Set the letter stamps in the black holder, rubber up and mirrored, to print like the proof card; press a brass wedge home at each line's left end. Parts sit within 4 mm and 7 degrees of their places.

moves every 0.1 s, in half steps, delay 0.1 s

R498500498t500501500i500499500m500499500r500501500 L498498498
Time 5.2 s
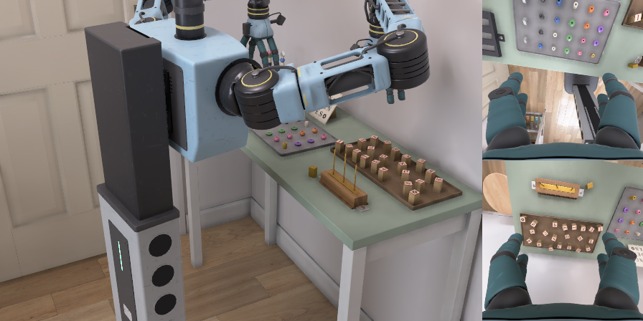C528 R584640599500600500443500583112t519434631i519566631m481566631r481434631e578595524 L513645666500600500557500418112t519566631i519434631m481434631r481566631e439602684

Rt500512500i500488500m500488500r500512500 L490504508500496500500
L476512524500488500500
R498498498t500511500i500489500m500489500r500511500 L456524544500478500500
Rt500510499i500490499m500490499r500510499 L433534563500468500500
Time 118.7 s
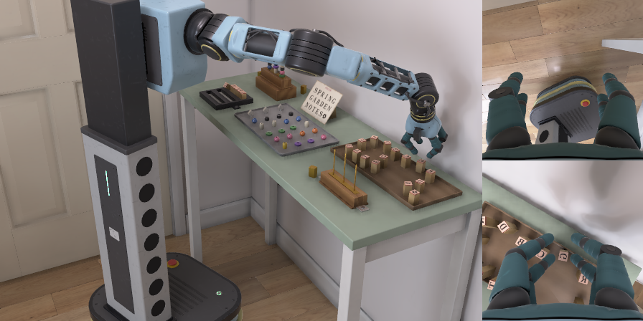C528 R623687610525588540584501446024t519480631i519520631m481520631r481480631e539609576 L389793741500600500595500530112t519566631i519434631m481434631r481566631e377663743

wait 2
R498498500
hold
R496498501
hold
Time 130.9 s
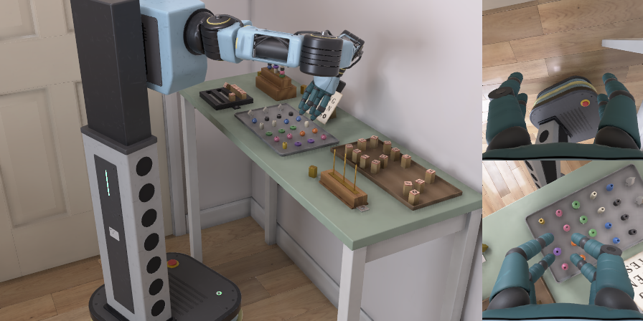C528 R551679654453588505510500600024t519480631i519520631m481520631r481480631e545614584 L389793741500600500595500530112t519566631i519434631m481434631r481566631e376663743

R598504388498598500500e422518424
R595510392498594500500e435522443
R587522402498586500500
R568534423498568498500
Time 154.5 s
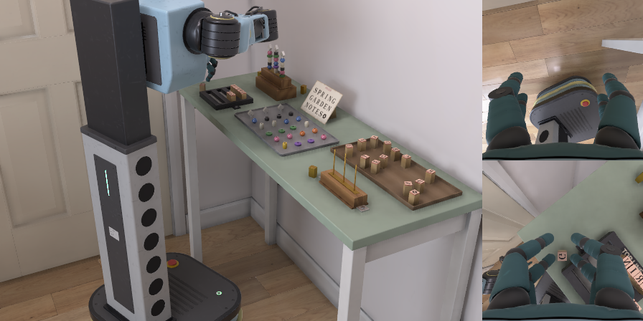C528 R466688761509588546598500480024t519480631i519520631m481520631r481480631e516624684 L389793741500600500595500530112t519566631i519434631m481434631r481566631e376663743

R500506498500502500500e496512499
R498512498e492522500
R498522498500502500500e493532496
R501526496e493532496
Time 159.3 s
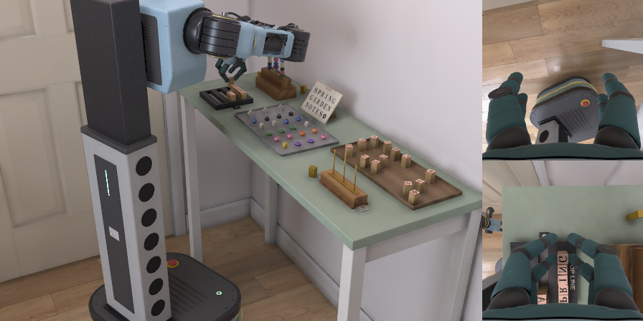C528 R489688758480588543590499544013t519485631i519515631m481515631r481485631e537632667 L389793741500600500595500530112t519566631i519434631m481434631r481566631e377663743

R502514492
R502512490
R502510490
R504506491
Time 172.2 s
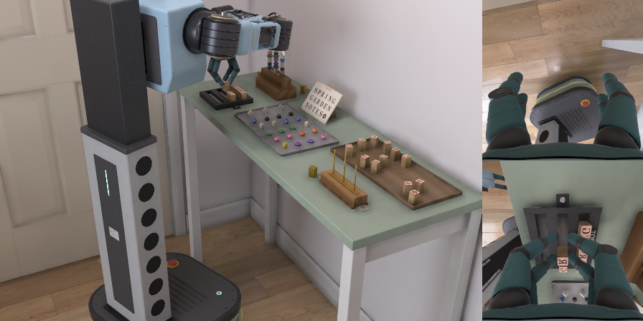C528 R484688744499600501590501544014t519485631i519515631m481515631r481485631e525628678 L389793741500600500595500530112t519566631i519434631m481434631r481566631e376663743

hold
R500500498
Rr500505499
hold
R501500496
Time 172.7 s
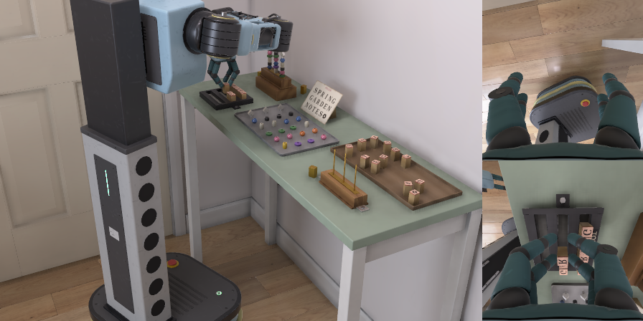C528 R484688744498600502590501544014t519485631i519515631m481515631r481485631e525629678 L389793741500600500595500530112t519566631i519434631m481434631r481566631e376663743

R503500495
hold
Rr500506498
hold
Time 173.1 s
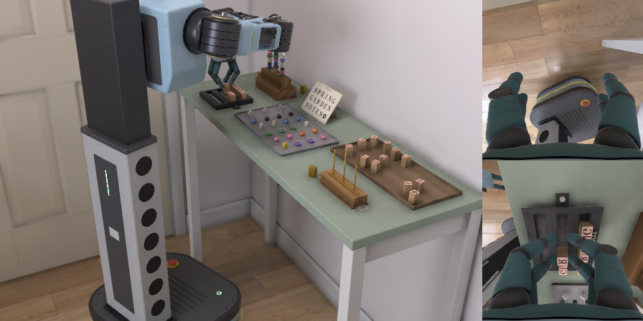C528 R485689744498600502590501544014t519485631i519515631m481515631r481484631e526629678 L389793741500600500595500530112t519566631i519434631m481434631r481566631e376663743

hold
R501504494
R504510491
R504516491
R504516493
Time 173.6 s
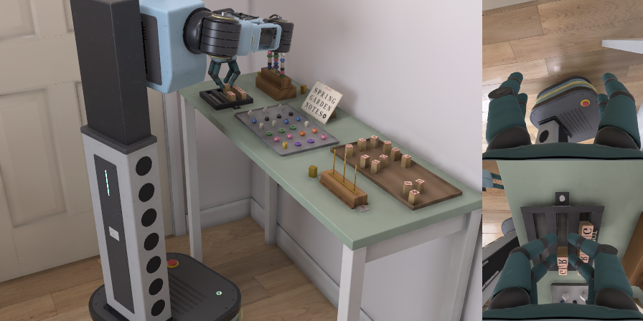C528 R485689743498600502590501544014t519485631i519515631m481515631r481485631e526629677 L389793741500600500595500530112t519566631i519434631m481434631r481566631e376663743

R501514494
R502512492
R504508489m500494498
R505506487r500506498e507498497
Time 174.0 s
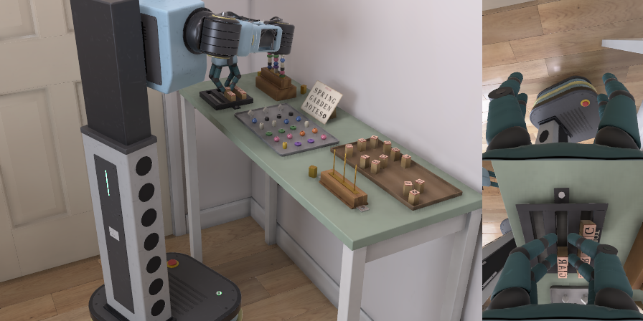C528 R485692743498600502590501544014t519485631i519515631m481515631r481485631e527630677 L389793741500600500595500530112t519566631i519434631m481434631r481566631e376663743

R504506491
R501506494
hold
hold
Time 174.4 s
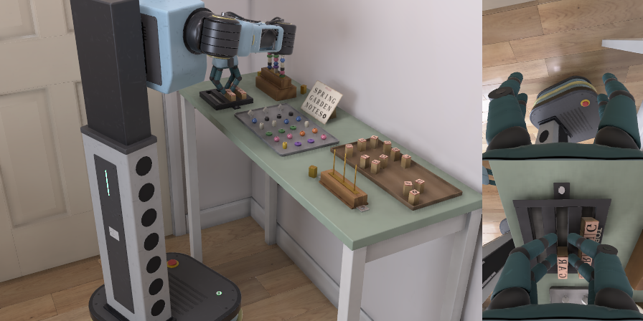C528 R486693741498600502590501544014t519485631i519515631m481515631r481485631e528630676 L389793741500600500595500530112t519566631i519434631m481434631r481566631e376663743

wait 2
Rt500498500i500502500m500496498r500504498
R500500498m500497498
Rt500495500i500505500m500501498r500500498
Rm500501498r500499499
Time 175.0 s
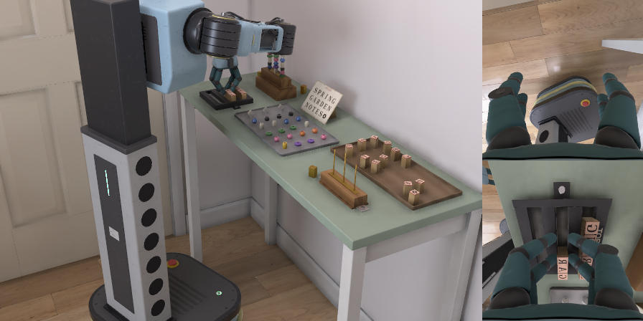C528 R486694741498600502590501544016t519483631i519516631m481515631r481485631e528630676 L389793741500600500595500530112t519566631i519434631m481434631r481566631e376663743

Rm500502499
Rr500498500
Rm500503501r500498500
Rr500497501
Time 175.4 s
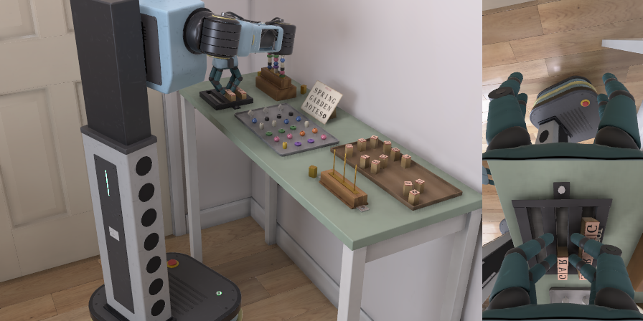C528 R486694741498600502590501544024t519480631i519520631m481517629r481483630e528630676 L389793741500600500595500530112t519566631i519434631m481434631r481566631e376663743

R501486496
R501464496m500501501
R518442481502502502500
R546432459505504503500
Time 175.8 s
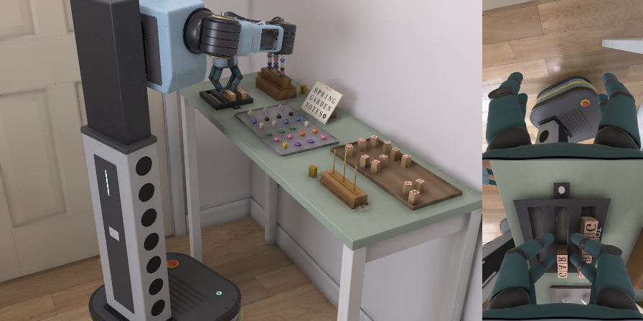C528 R486692741498600502590501544024t519480631i519520631m481520630r481481631e528630676 L389793741500600500595500530112t519566631i519434631m481434631r481566631e376663743

R579438429507508504500
R606458406511510504500e602482389
R622476391511512504500e602486360
R629488385511512506500
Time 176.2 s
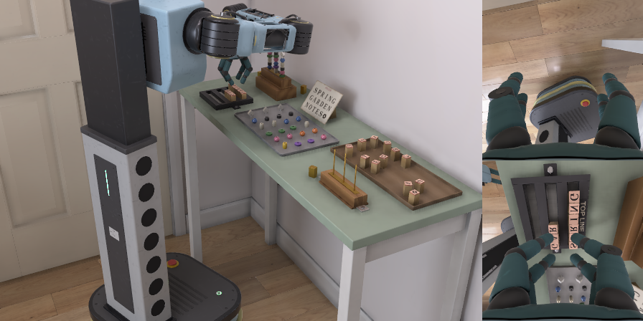C528 R497682732497600507591500541024t519479631i519520631m481520631r481481631e541626664 L389793741500600500595500530112t519566631i519434631m481434631r481566631e376663743

R630494383511514506500
R630498383511514504500
R630498383511514504500
R632500383511512504500e509480318
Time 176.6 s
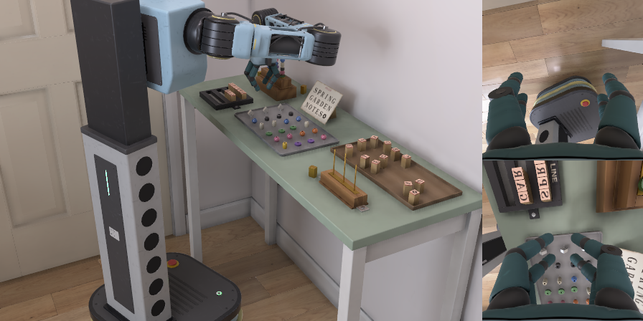C528 R519680713494599515594501534024t519479631i519520631m481520631r481481631e555625635 L389793741500600500595500530112t519566631i519434631m481434631r481566631e376663743

R632498381511512504500e489474324
R632498381514514503500e471468338
R630498383514514503500e458468352
R627498384514514503500e450466371
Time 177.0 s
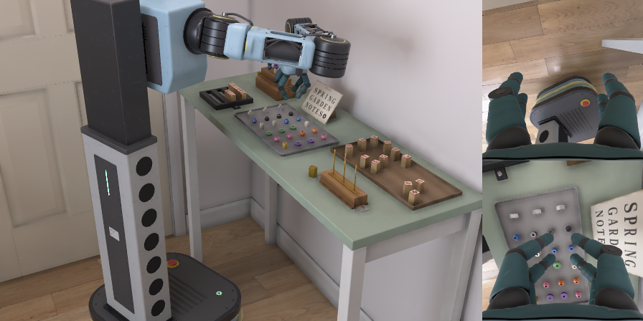C528 R541680693493597524596501527024t519479631i519520631m481520631r481481631e554621605 L389793741500600500595500530112t519566631i519434631m481434631r481566631e377663743

R627498384512514503500
R629498385512514501500
R629498385512514501500
R629498385514512501500
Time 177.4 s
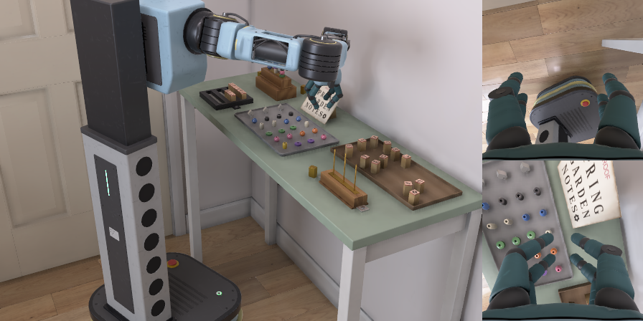C528 R564679674493594532598501519024t519479631i519520631m481520631r481481631e545616584 L389793741500600500595500530112t519566631i519434631m481434631r481566631e377663743

R627498384514512501500
R627500384515512499500
R620506389513514499500
R610518399513512499500
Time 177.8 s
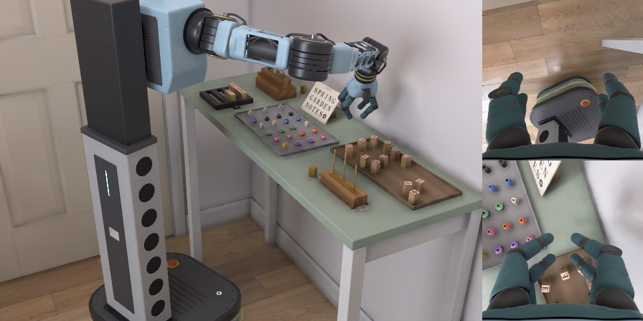C528 R586679655494591541599501512024t519479631i519520631m481520631r481481631e540613576 L389793741500600500595500530112t519566631i519434631m481434631r481566631e377663743

R582530422508510500500
R553542452
R525540477502504498500
hold
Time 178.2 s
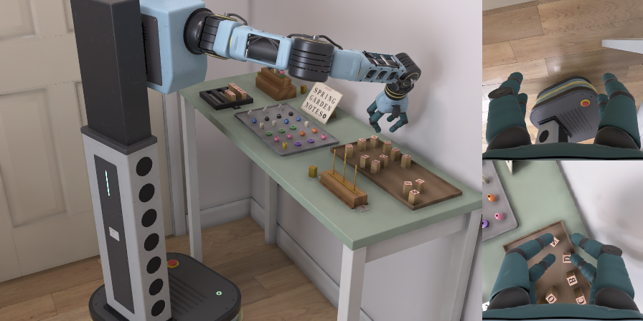C528 R603684640497588547600501506024t519479631i519520631m481520631r481481631e541614578 L389793741500600500595500530112t519566631i519434631m481434631r481566631e377663743

hold
R496500499498500498500
hold
hold
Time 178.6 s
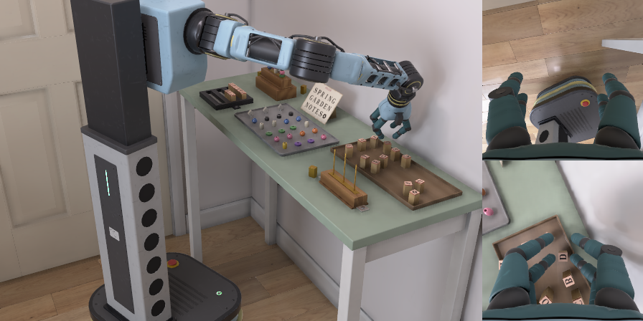C528 R604687639498588547600500505024t519479631i519520631m481520631r481481631e541614578 L389793741500600500595500530112t519566631i519434631m481434631r481566631e377663743

hold
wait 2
R496498501
R493498503
hold
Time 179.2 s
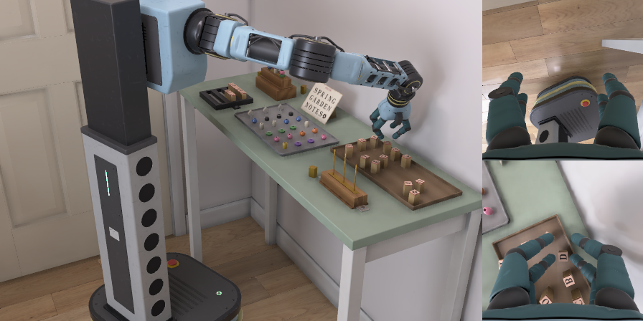C528 R604687639498588547600500505024t519479631i519520631m481520631r481481631e541614578 L389793741500600500595500530112t519566631i519434631m481434631r481566631e377663743

hold
hold
R500504498
R501510496
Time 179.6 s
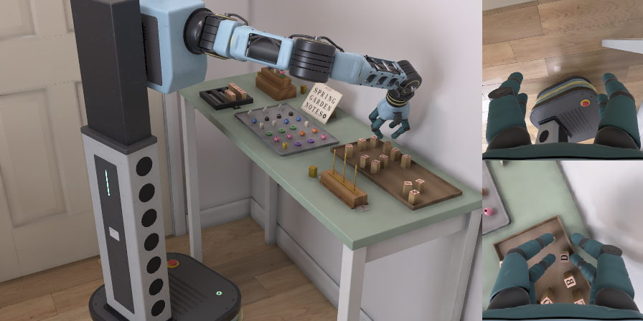C528 R603687640498588547600500505024t519479631i519520631m481520631r481481631e541614578 L389793741500600500595500530112t519566631i519434631m481434631r481566631e377663743

R501518496
R498524498
R498522500
R498518500
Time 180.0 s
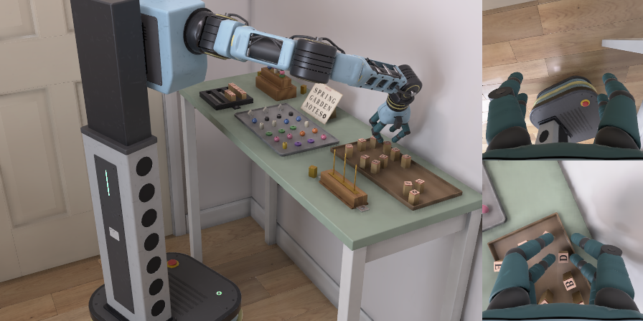C528 R604690639498588547600500505024t519479631i519520631m481520631r481481631e542615579 L389793741500600500595500530112t519566631i519434631m481434631r481566631e377663743

hold
hold
hold
Rt500505500i500496500m500495500r500504500
hold
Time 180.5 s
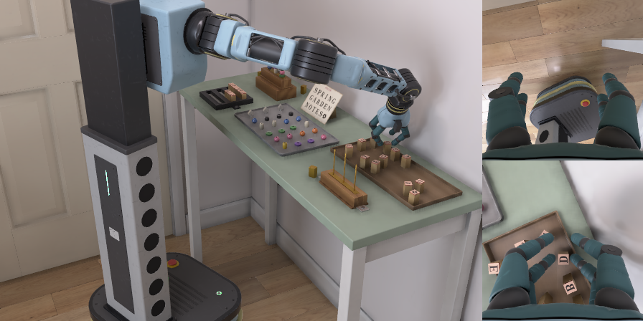C528 R604692639498588547600500505024t519479631i519520631m481520631r481481631e542615579 L389793741500600500595500530112t519566631i519434631m481434631r481566631e377663743

Ri500496500r500504500
Rt500506497i500492497m500492497r500509497
Rt500511495i500484493m500484493r500516493
R498490500t500500501i500500501m500499500r500501500
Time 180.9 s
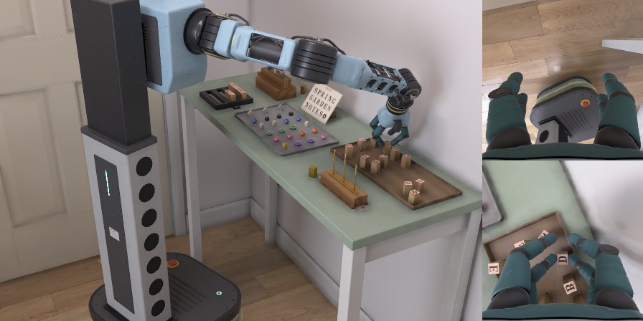C528 R604692639498588547600500505014t519485631i519515630m481516631r481484631e542615579 L389793741500600500595500530112t519566631i519434631m481434631r481566631e377663743

R498482500t500496502r500500501
R498466500
R496456499
R496452499
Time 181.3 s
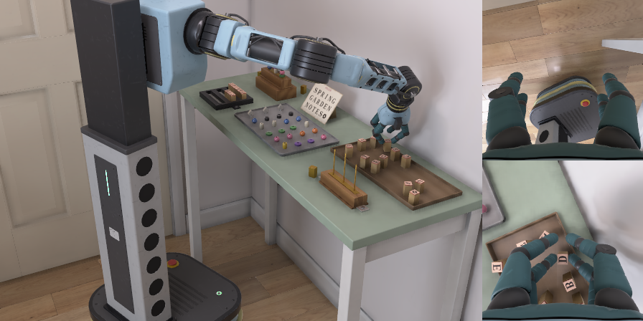C528 R604690639498588547600500505012t519486631i519513631m481516631r481484631e542615579 L389793741500600500595500530112t519566631i519434631m481434631r481566631e377663743

R498456500
R498470500m500498500r500502500
hold
Rr500502499
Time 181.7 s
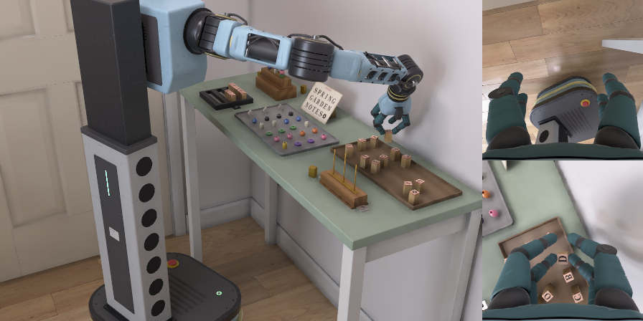C528 R603683639498588547600500505014t519485631i519515631m481516631r481484632e540613577 L389793741500600500595500530112t519566631i519434631m481434631r481566631e377663743

Rm500497499r500503499
hold
hold
Rr500503499
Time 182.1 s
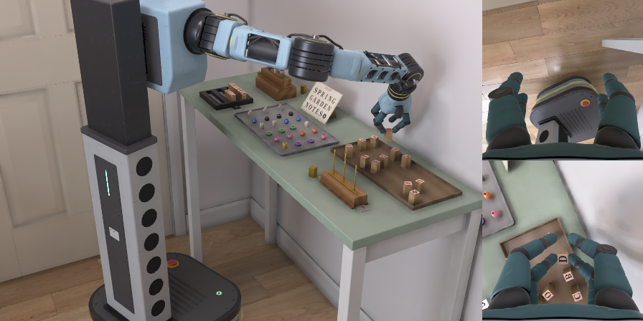C528 R604682639498588547600500505014t519485631i519515631m481516632r481484632e540613577 L389793741500600500595500530112t519566631i519434631m481434631r481566631e377663743

R496494499
R491478504m500497499
R481462514500498500500
R455454537500496500500r500503498
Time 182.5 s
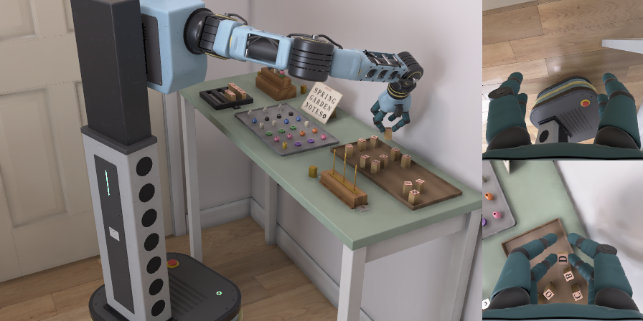C528 R603680639498588547600500505014t519485631i519515631m481516631r481484632e540613577 L389793741500600500595500530112t519566631i519434631m481434631r481566631e377663743

R430458561500492500500
R404472586502490502500e489496485
R389484599502488502500m500496499e497502495
R379492607502488502500m500496498e504506501
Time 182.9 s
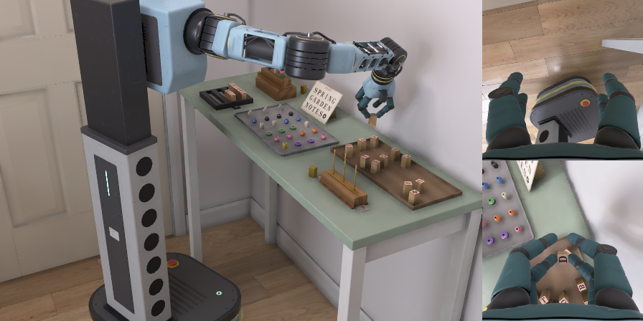C528 R591674650496588547600500509014t519485631i519515631m481516631r481484631e538611574 L389793741500600500595500530112t519566631i519434631m481434631r481566631e377663743

R374496608500488502500r500504499
R374498608502488502500
R374498608502486502500
R376498608502486500500
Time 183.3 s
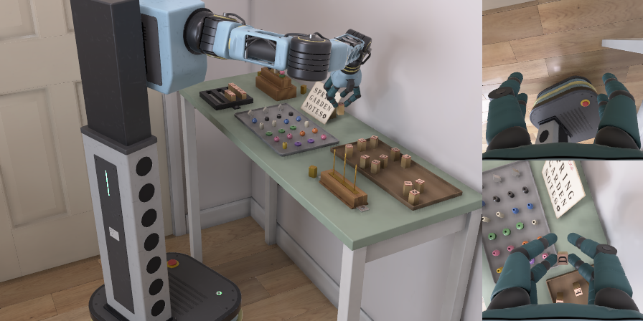C528 R570674669492589546599500516014t519485631i519515631m481515631r481484631e539612576 L389793741500600500595500530112t519566631i519434631m481434631r481566631e377663743

R376498608502488500500
R374500608502488502500m500496499r500504500
R375498606502488502500
R377498606502488502500e549528603
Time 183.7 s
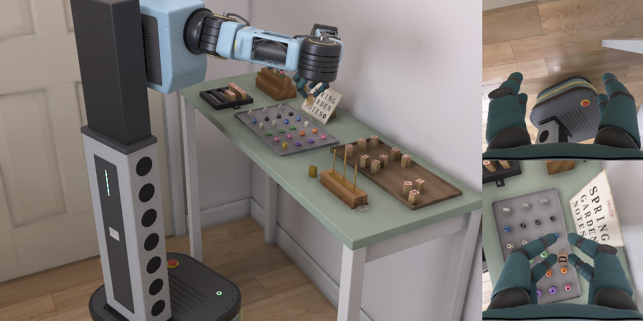C528 R549674688488588545597501523014t519485631i519515631m481515631r481484631e546616585 L389793741500600500595500530112t519566631i519434631m481434631r481566631e377663743

R377498606502488500500
R379498607500488500500
R377498606500488500500r500505498
R377498606502488500500e515526650
